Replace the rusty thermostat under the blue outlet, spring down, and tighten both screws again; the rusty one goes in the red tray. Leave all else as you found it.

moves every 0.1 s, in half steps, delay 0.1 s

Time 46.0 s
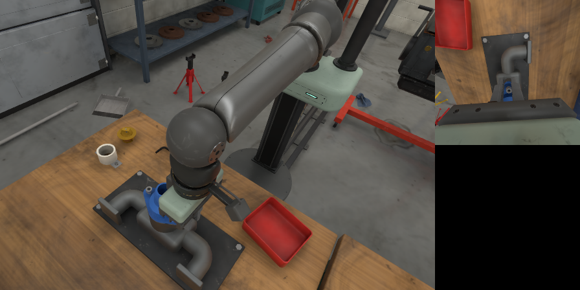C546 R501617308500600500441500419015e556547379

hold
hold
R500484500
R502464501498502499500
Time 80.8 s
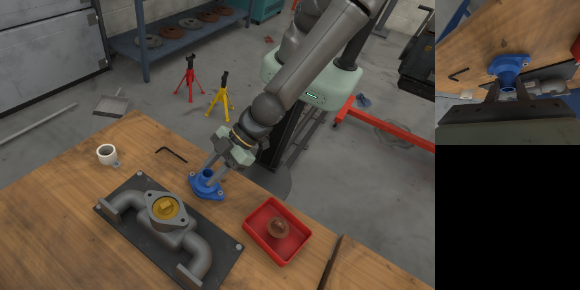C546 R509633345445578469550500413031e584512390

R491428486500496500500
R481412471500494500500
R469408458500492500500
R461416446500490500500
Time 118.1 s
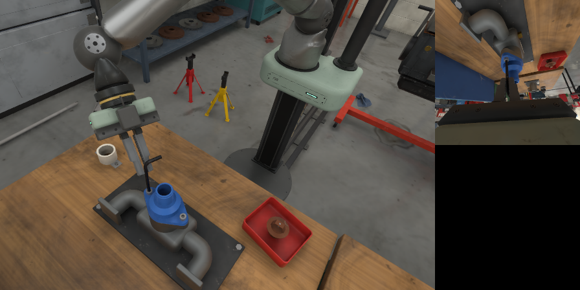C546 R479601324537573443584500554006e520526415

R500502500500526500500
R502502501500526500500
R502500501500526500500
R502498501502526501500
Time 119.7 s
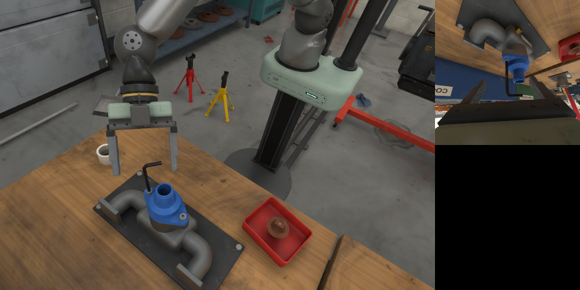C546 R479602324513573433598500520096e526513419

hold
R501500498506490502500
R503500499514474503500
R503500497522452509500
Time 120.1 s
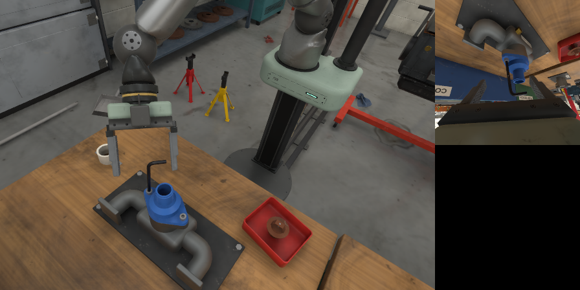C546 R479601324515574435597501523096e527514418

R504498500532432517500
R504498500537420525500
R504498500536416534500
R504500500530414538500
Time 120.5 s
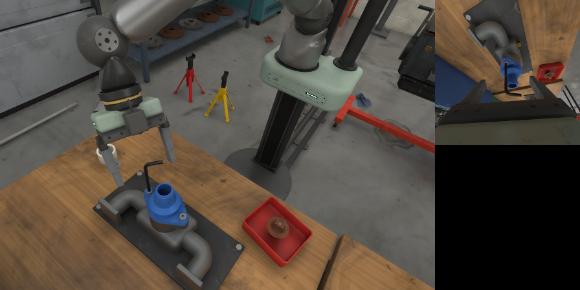C546 R480601324529589464576501565096e526528407

R506504500522414541500
R504506500515416545500
R503504497508418544500
R503504499502432538460e556432494
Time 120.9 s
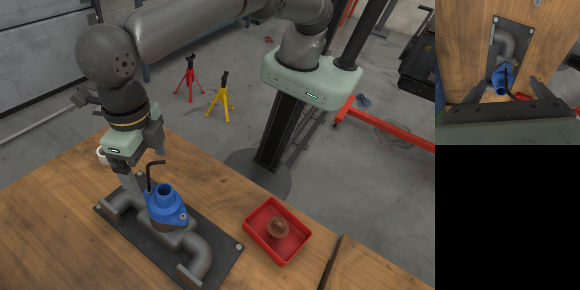C546 R481602324511599497520501598096e532538396

R503504499498452527500
R502498501498472516460
R500498500500490506460
R501500498500498500460
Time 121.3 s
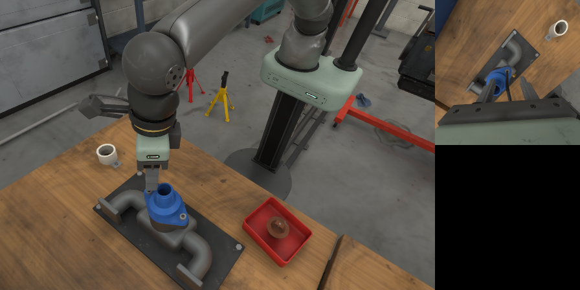C546 R481602324490600498480500598054e541526396

R500502500500500500476
hold
R500500500
hold
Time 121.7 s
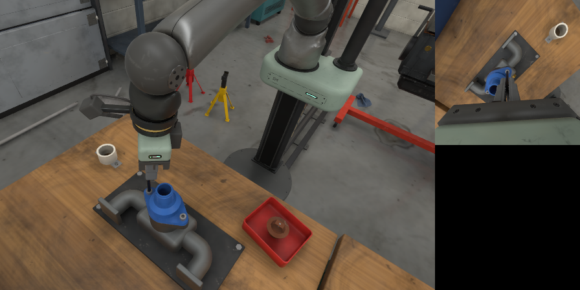C546 R481602324490599498479500598005e541525396

hold
R500502500500504500500
R500504500500508500500
R498504499501514498500
R498506499499518497500
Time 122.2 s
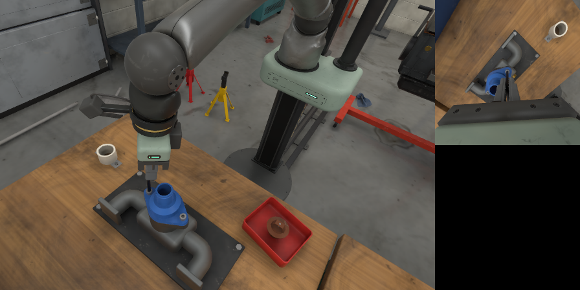C546 R481602324490599498482500598005e541526395

R498506499499524497500
R498506499500530500500
R500506500500526500500
R500506500500518500500
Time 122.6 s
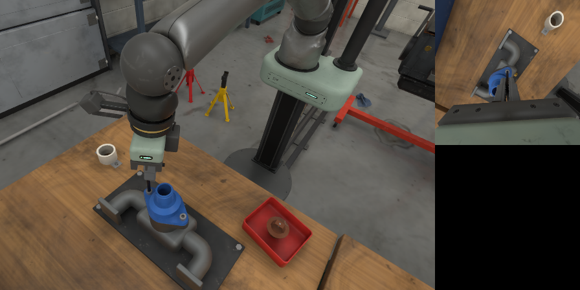C546 R481602323491600499499501600005e541528394

R500506500500514500500
R500506500500512500500
R500506500500512500500
R500506500500512500500
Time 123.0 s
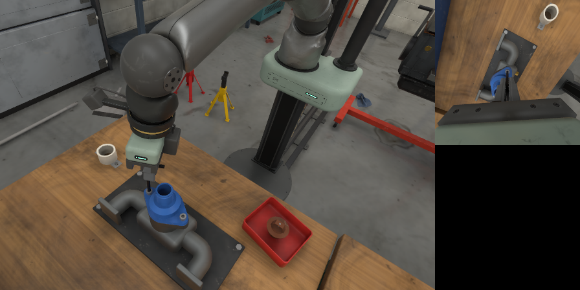C546 R481602323491600500510501599005e541528394

R500500500500498500500
hold
hold
hold
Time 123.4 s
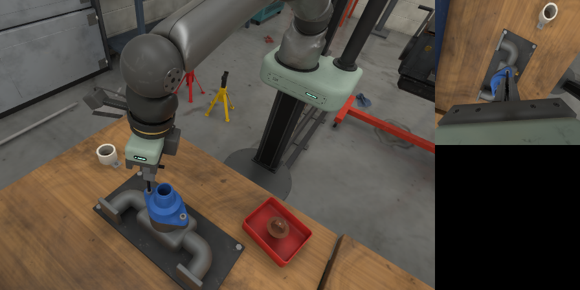C546 R481602323491600500511501599005e541528394

hold
R500504500502502501500
R500506500502504501500
R500506500502512501500
R498506499500520500500
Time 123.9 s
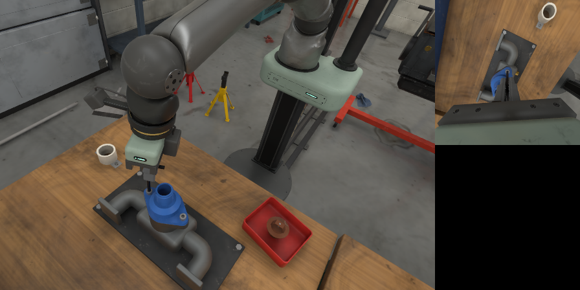C546 R481602323491600501513501599005e541529393

R498506499500522500500
R498506499502520501500
R500506500502514501500
hold
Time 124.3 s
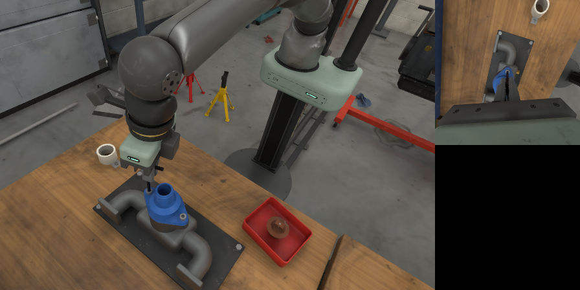C546 R481602323491600502527500596005e541531393

hold
R500506500502512501500
R500506500502522501500
R500506500502524501500
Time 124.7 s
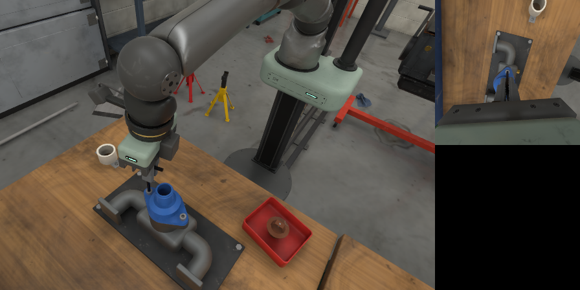C546 R481602323492600502532500595005e541531392

R500506500502524501500
hold
hold
hold
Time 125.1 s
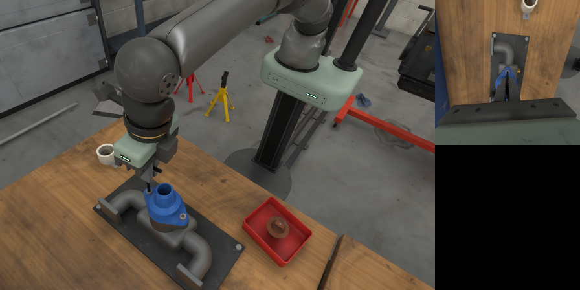C546 R481602323492600503543500590005e541533392

R502506501502510501500
R500506500502516501500
R501506498502518501500
R503506499502516501500
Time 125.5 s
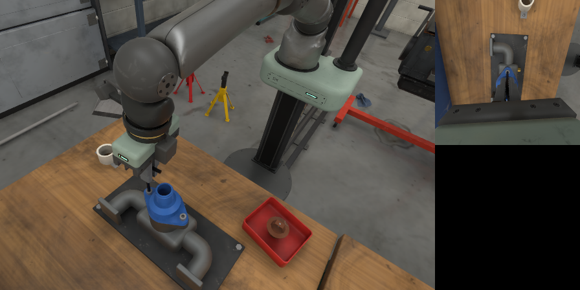C546 R481602323492600504548500588005e541534391

hold
hold
R502506501502492501500
R504504501502484501500
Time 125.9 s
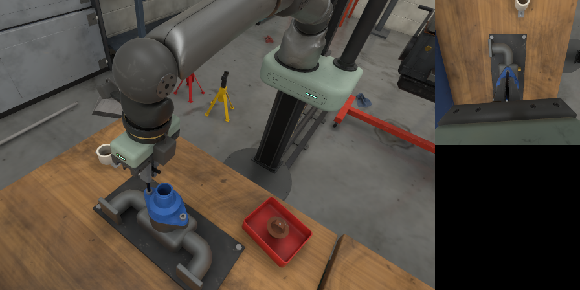C546 R481602323492600504551501586005e540535391

R504498501502486501500
R502492501500492500500
R502490501
hold
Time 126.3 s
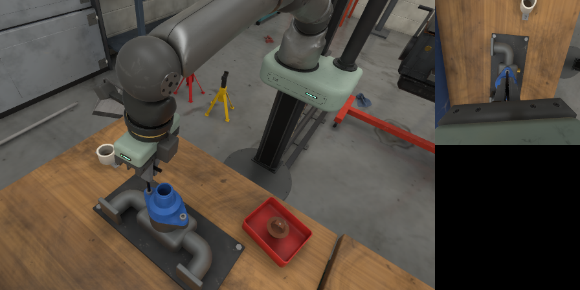C546 R481601323491600503544501590005e541533392

R501500498
hold
hold
R505492504
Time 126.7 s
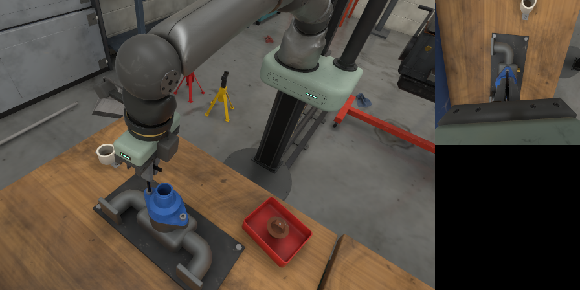C546 R481601323492600504544500590005e541533392

R513484510500504500500
R535480514500510500500
R557484514498518499500
R571486496497526501500
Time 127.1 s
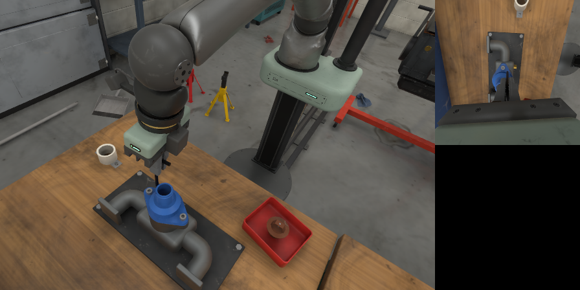C546 R487598325492600504548501588005e544526393

R569490471497532501500
R552500445497532501500
R528506429498528499500
R508510441498518499500
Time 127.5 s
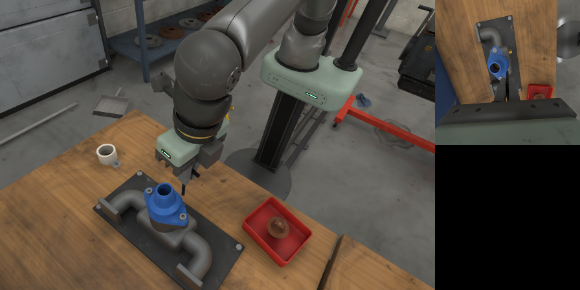C546 R499596317492600503567503574005e553522391

R496510462497510501500
R494502483
R498502495
hold
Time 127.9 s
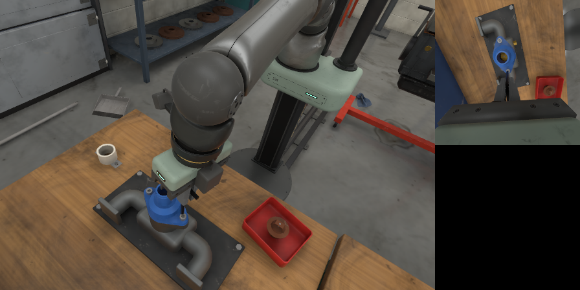C546 R499598309492600503572504569005e550536385

hold
R500506500501500498500
R500512500500500496500
R500514500
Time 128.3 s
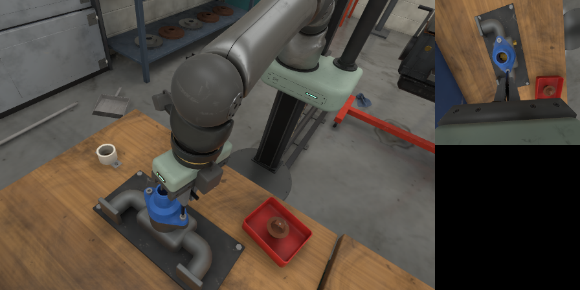C546 R499599309493600503572503569005e550536385

R500508500
R500504500
R500504500
R500504500500502500500
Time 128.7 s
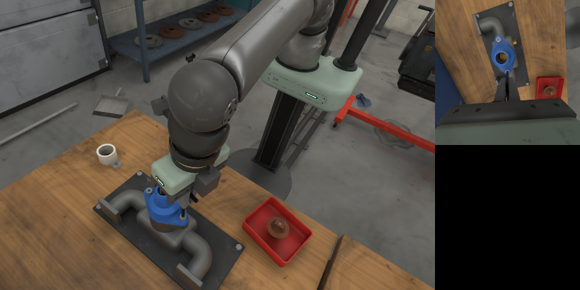C546 R499601309494600503572503569005e549537385

R501504498500506500500
R500502500500514500500
R500502500498522499500
R500500500498524499500
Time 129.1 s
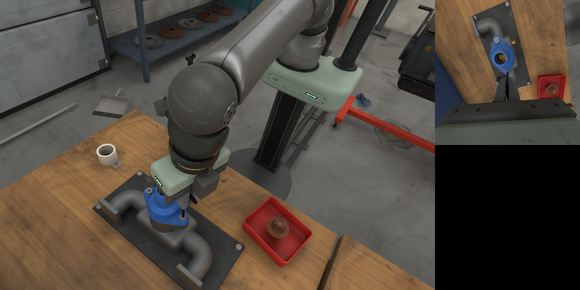C546 R499601309494600503577503564005e549537385

R500502500498524499500
R500502500500516500500
hold
hold
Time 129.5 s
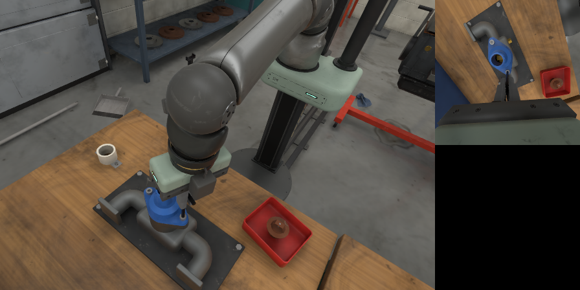C546 R499601309494600503585504553005e549538385

R500492500500498500500
R500484500500490500500
R500478500500468500500
R499480502501446498500
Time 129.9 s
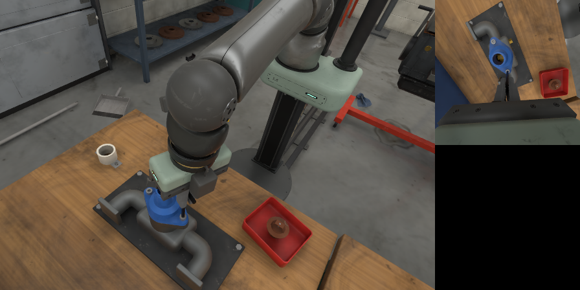C546 R499599309494600503581503559005e549538385

R500488500503428499500
R502490501502418501500
R502494501502418501500
R499500502504422501500e505486504
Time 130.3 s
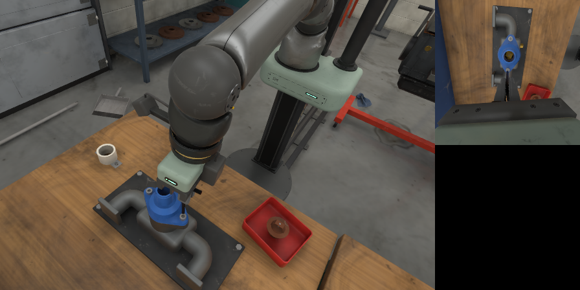C546 R499597309493600501537502593005e549534387

R499506502504440501500
R503508499502460501500
R500504500500480500500
hold
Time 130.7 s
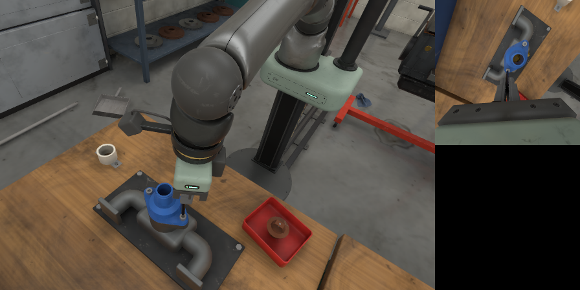C546 R499598310493600500498500600005e549532387

hold
hold
R500508500
R502514501
R500514500
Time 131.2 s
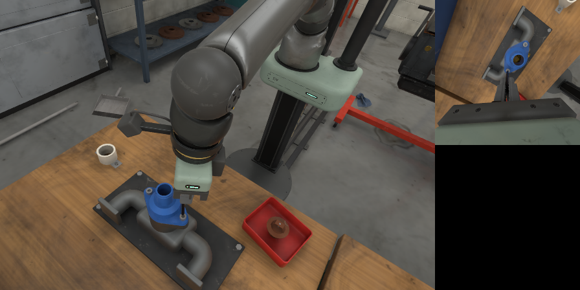C546 R499598310493600500497500600005e549532388

R500508500
R500506500
R500504500
R500504500
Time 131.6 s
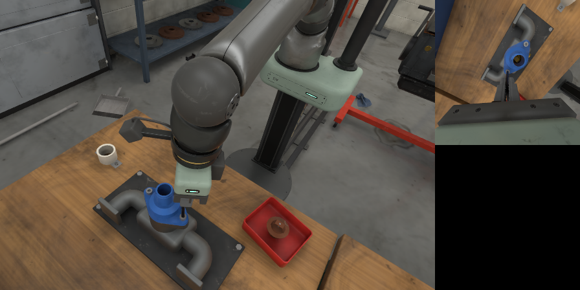C546 R499601310493600500497500600005e549532388

R500506500
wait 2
R499506502
R499504504500498500500
R499504502500490500500
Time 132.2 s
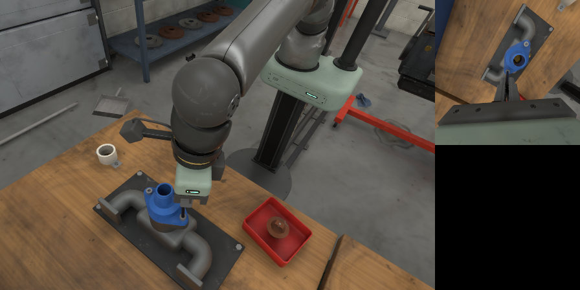C546 R499601310493600499497501600005e549532388

R498504499500486500500
R497502497500506500500
R500500496500528500500
R501500496499516502500
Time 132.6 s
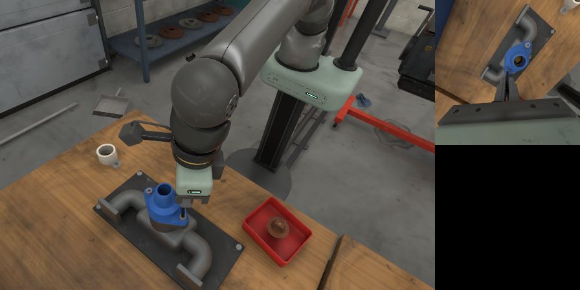C546 R499602310493600499495500600005e549532388

R503500497499492502500
R504500501498480499500
R503500503498482499500
R501500503498506499500
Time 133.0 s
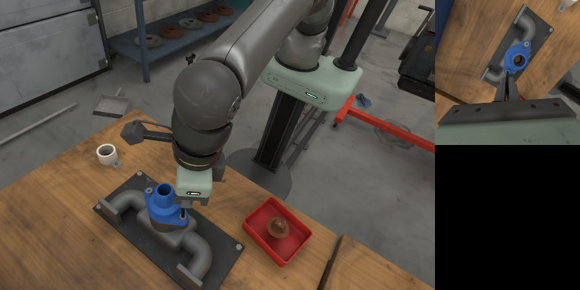C546 R499602310492600499494500600005e549531388

R500500500501528498500
R498500499501516498500
R501502498500492500500
R501502498500490500500
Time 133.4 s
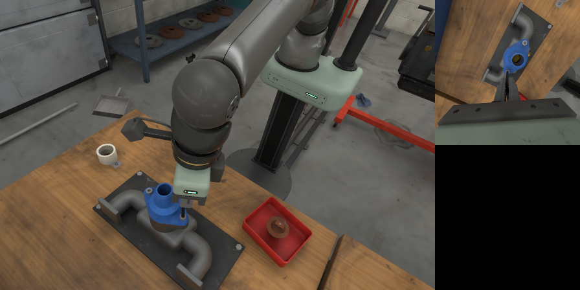C546 R499602310493600499502501600005e549531388

hold
hold
hold
R500500500500504500500
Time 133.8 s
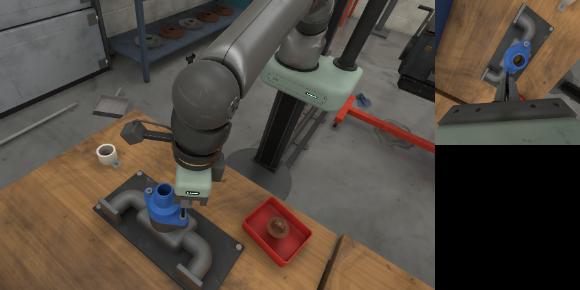C546 R499602310493600500497500600005e549532388

R500500500500508500500
R500500500498518499500
R498500499498526499500
R499500497500534500500
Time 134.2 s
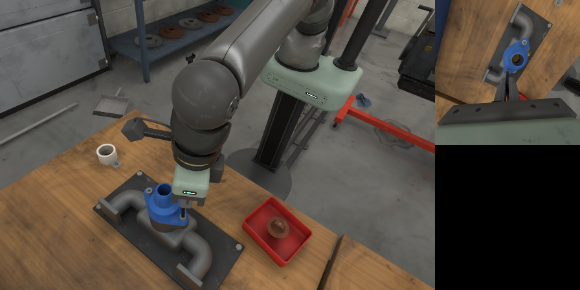C546 R499602310493600499507501600005e549532388

R500500500500490500500
hold
hold
hold
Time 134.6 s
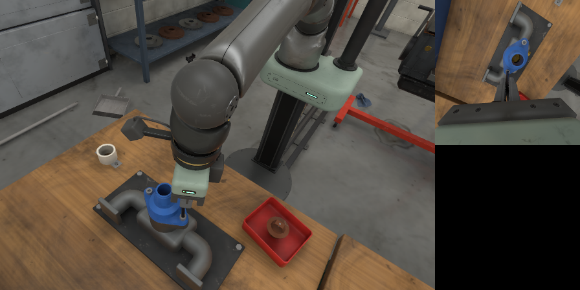C546 R499602310493600499505501600005e549532388

hold
R500502500499510502500
R501502498499520502500
R501502498502522501500
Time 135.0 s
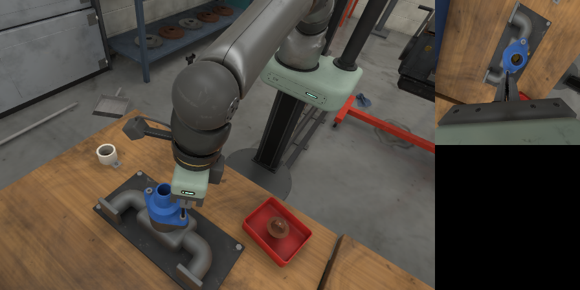C546 R499602310492600500510501599005e549532387

R499502497502520501500
R498502499500514500500
hold
hold
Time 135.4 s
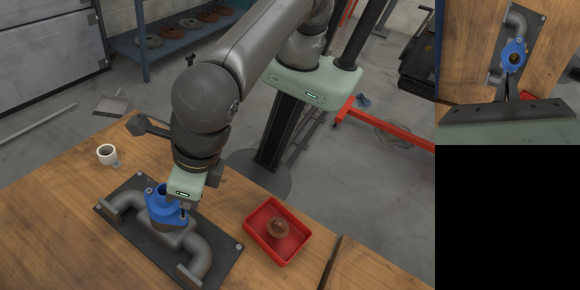C546 R499602310493600501520501598005e549534387

R500502500501512503500
R500502500501520503500
R498502499500520500500
R498502499500518500500
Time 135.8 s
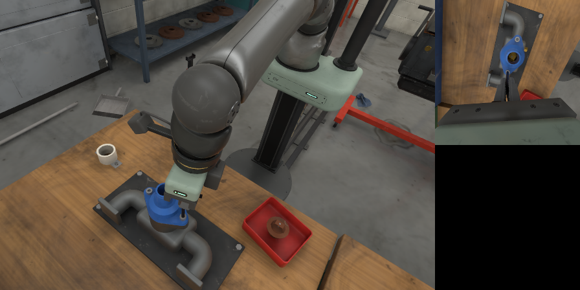C546 R499602309492600501527501596006e549534386

hold
R500502500502508501500
hold
hold
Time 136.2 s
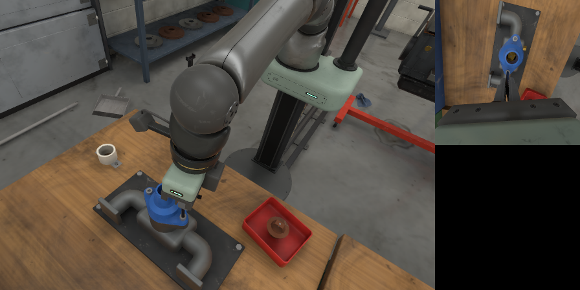C546 R499602309493600502533501594006e549535386

R500502500502492501500
R500502500502482501500
R500494500500484500500
R500488500
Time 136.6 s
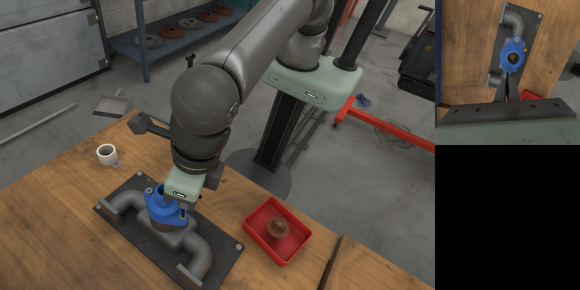C546 R499602309493600502525500597005e549535386

R500488500
R500494500499498502500
hold
hold
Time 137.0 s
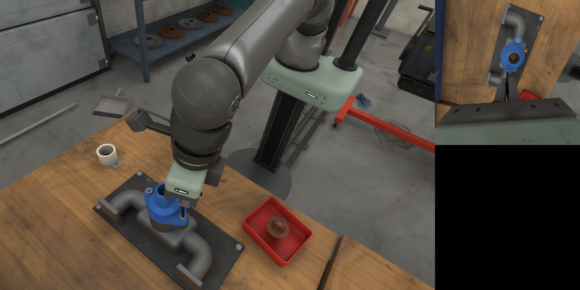C546 R499600310492600501523501597005e549534387

R500494500500492500500
R500488500500480500500
R501486503500460500500
R501488503501440498500
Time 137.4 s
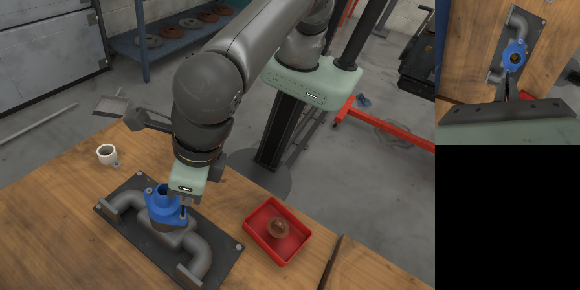C546 R499599310492600500511501599005e549532387

R501488503501426498500
R499492504500422500500
R499496502500422500500
R500502500500428500500
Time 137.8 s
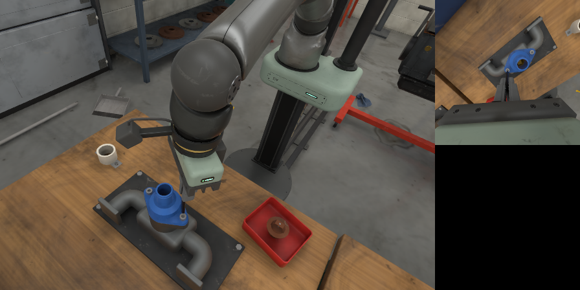C546 R499597310493600496457500590005e548528390

R499508502500446500500
R499508502500466500500
R499504502500482500500
R500502500500494500500
